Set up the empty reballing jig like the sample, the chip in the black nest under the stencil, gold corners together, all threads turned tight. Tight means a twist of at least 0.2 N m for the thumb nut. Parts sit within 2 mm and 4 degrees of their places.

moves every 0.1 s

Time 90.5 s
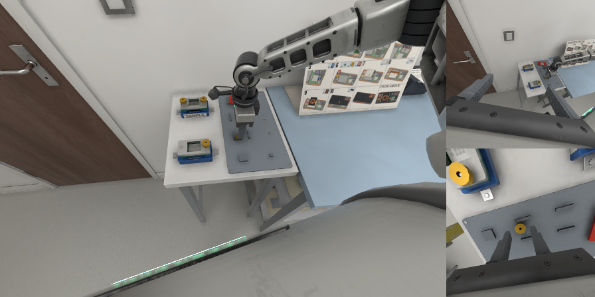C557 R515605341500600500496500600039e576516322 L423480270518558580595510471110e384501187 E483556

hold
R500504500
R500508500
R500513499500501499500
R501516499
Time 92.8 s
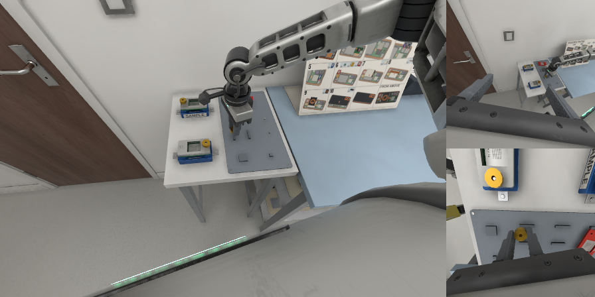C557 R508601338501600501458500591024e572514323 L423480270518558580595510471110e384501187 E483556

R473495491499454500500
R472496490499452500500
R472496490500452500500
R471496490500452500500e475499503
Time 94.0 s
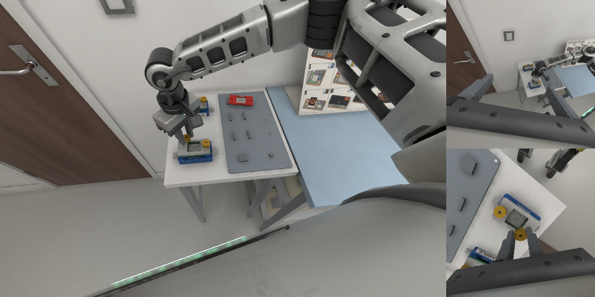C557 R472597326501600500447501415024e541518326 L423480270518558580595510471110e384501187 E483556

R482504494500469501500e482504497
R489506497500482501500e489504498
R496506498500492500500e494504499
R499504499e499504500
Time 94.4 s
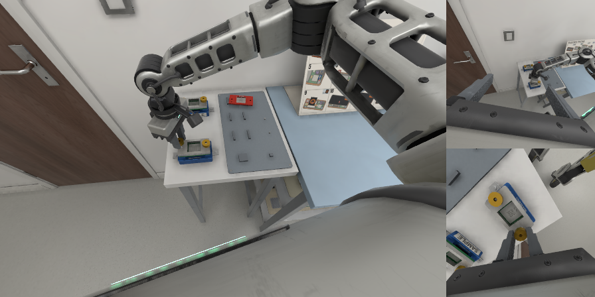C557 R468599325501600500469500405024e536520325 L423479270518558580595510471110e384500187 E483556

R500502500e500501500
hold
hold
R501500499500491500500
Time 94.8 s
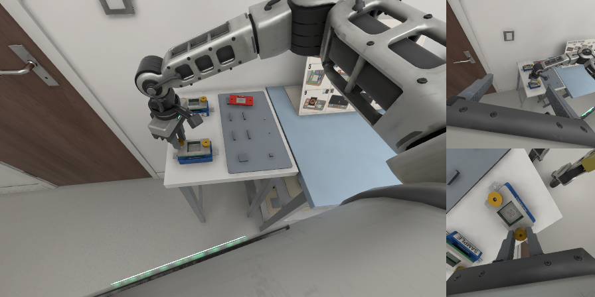C557 R468599325500600500470500405024e536520325 L423480270518558580595510471110e384501187 E483556

R501501499500484501500
R501506499500488501500
R501509499500500500500
R501507500500525500500
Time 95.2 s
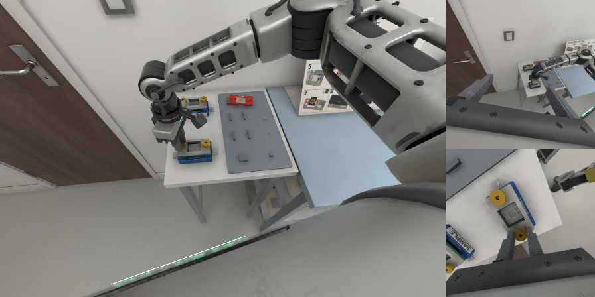C557 R468602324500600500477500403024e536521325 L423480270518558580595510471110e384501187 E483556

R500503501500548500500
R500501501500558500500
R500501501500559500500
R500501501500560500500e497494499
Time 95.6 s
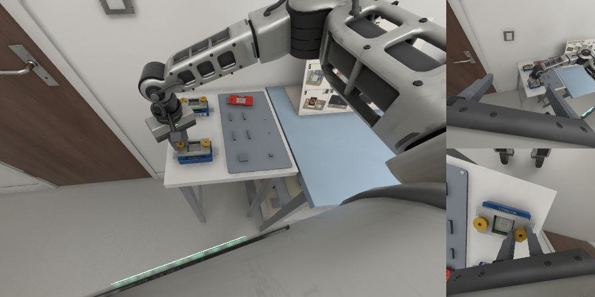C557 R468602324500600500412500453024e536521325 L423480270518558580595510471110e384501187 E483556

R500501501500560500500
R500501501500560500500
R501501501500560500500
R501501501500560500500
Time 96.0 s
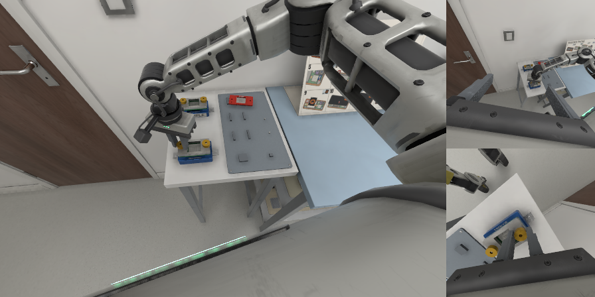C557 R468602324500600500408500539024e535520325 L423480270518558580595510471110e384501187 E483556

R501501501500560500500
R501501501500560500500e499494499
R501501501500560501500
R501501501500560500500
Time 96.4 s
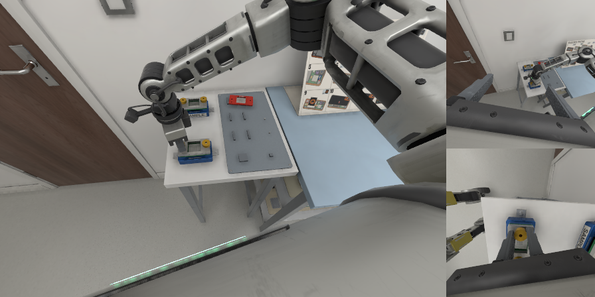C557 R468602324500600500473500596024e534518324 L423480270518558580595510471110e384501187 E483556

R501501501500560500500
R501501501500560500500
R501501501500560500500e496492498
R501501501500560500500
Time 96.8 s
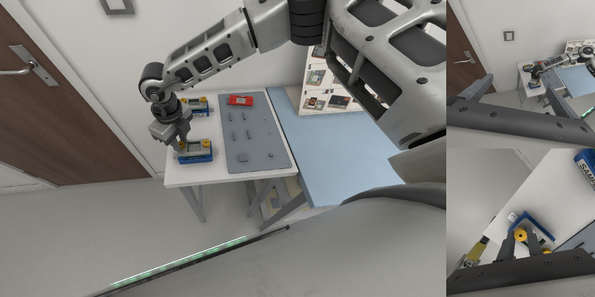C557 R468602324500600500558500581024e533515324 L423480270518558580595510471110e384501187 E483556

R501500501500560500500
R501500501500560500500
R501500501500560500500
R501500501500559500500e495491497
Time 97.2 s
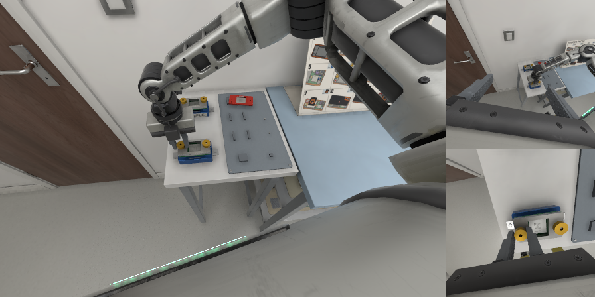C557 R468602324500600500600500505024e532513323 L423480270518558580595510471110e384501187 E483556

R501500501500560500500
R500500501500560500500
R500500501500560500500
R500500501500560500500
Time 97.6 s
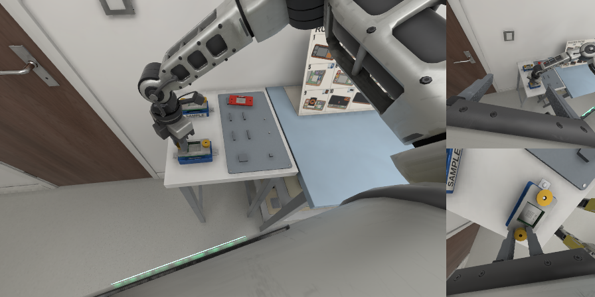C557 R468602324500600500567500425024e529509321 L423480270518558580595510471110e383501187 E483556

R500500501500556500500
R500500501500535500500
R500500501500513500500
hold
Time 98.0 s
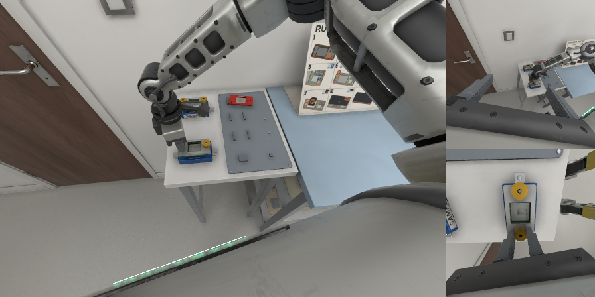C557 R468602324500600500529500404024e528507320 L423480270518558580595510471110e383501187 E483556

hold
R500500501500474500510
R500500501500450500509e505506503
R500500500500441500500
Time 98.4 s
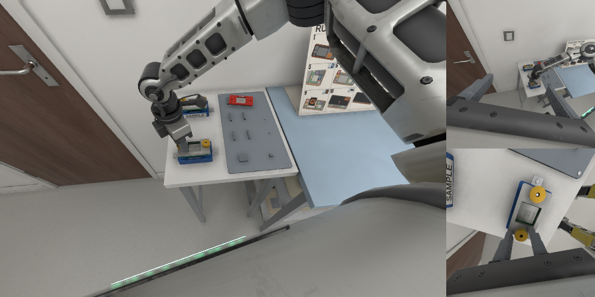C557 R468602324500600500570500428033e529508321 L423480270518558580595510471110e383501187 E483556

R500500499500440500500
R500500499500440500500
R500500500500441500500
R500500500500441500500
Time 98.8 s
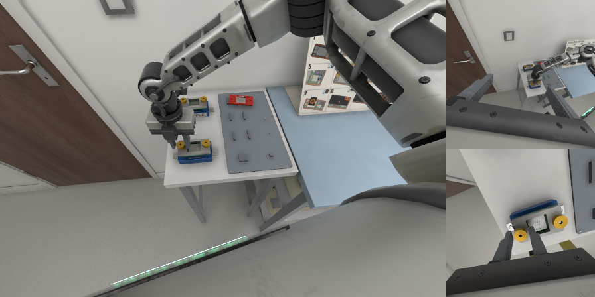C557 R468602324500600500600500509033e531512323 L423480270518558580595510471110e384501187 E483556

R500500500500441500500
R500500500500440500500e504506502
R500500500500440500500
R500500500500441500500
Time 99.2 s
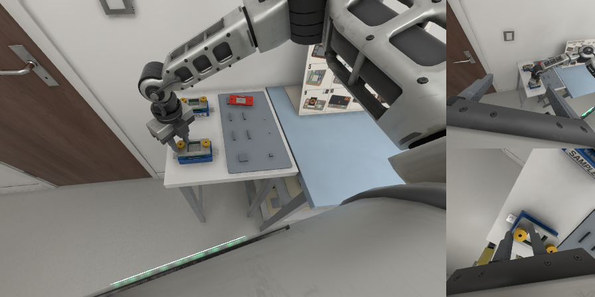C557 R468602324500600500555500583033e533515324 L423480270518558580595510471110e384501187 E483556

R500500500500441500500
R500500500500440500500e502504501
R500500500500440500500
R500500500500441500500
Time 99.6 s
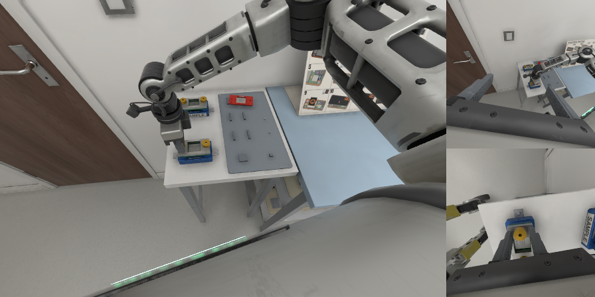C557 R468602324500600500470500595033e534517324 L423480270518558580595510471110e384501187 E483556

R500500500500441500500
R500500500500441500500
R500500500500440500500e500501500
R500500500500440500500
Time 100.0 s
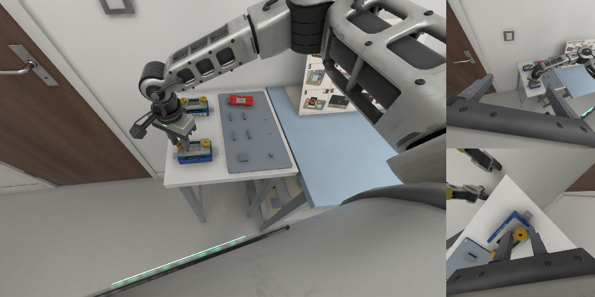C557 R468602324500600500407500537033e535519324 L423479270518558580595510471110e384500187 E483556

R500500500500441500500
R500500500500441500500
R500500500500441500500
R500500500500440500500
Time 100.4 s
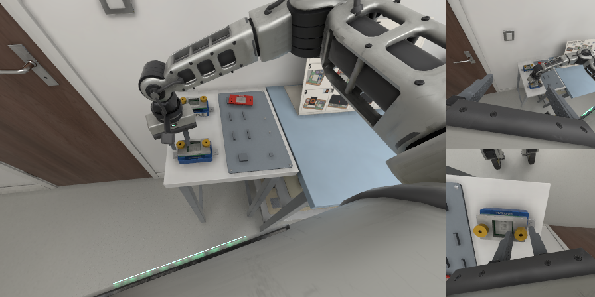C557 R468601324500600500413500451033e536521325 L423479270518558580595510471110e384500187 E483556

R500500500500440500500
R500500500500441500500e499500500
R500500500501445500467
R500500500501465500500
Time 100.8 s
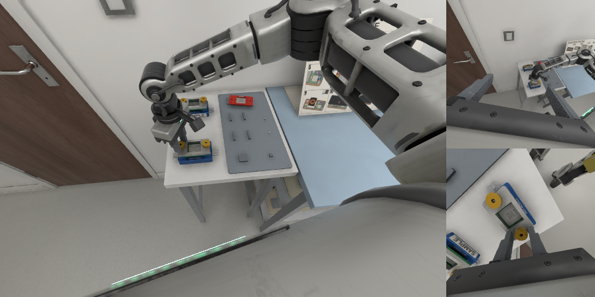C557 R468602324499600500476500403024e536522325 L423480270518558580595510471110e384501187 E483556

R500500500500487500500
hold
R500500501500504500500
R500500501500524500500
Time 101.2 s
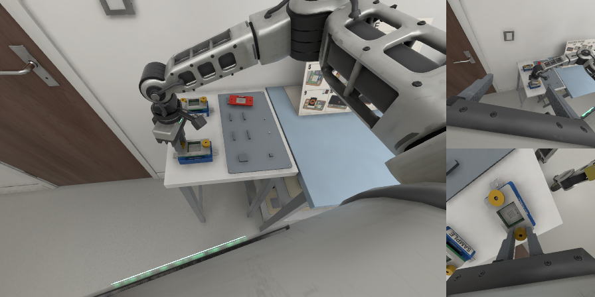C557 R468602324500600500475500403024e536522325 L423480270518558580595510471110e383501187 E483556

R500500501500544500500
R500500501500554500500
R500500501500556500500
R500500501500556500500e497494499
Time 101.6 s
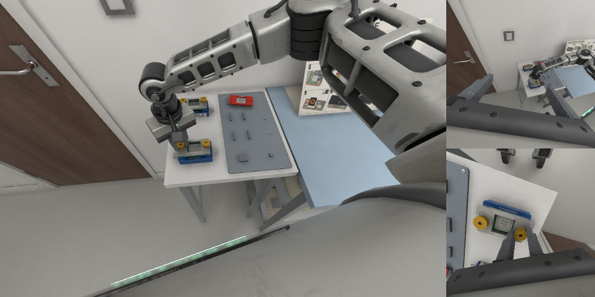C557 R468602324500600500414500449024e536522325 L423480270518558580595510471110e383501187 E483556

R500500501500556500500
R500500501500557500500
R500500501500557500500
R500500501500556500500
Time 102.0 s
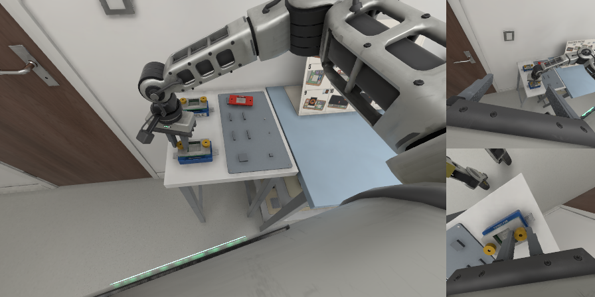C557 R468602324500600500405500531024e535520325 L423480270518558580595510471110e384501187 E483556

R500500501500555500500
R501500501500555500500e497494499
R501500501500556500500
R501500501500556500500
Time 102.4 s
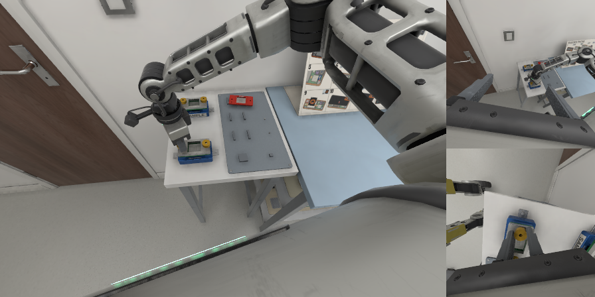C557 R468602324500600500458500591024e534518324 L423480270518558580595510471110e384501187 E483556

R501500501500556500500
R501500501500556500500
R501500501500556500500
R501500501500556500500e496492498
